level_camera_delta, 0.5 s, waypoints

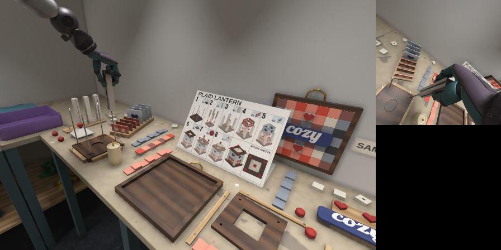R -320 155 730, 3 100 -1, 64 -1 77, 18, tips 14 29 124, 23 62 125, 6 63 125, -10 43 56, -22 41 51. Base. Camera 466, 2 41 91, 100 -4 0

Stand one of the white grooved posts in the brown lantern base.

R500530500500500500485t502518495i500493498m500490496r500499500l501500501 B500500500
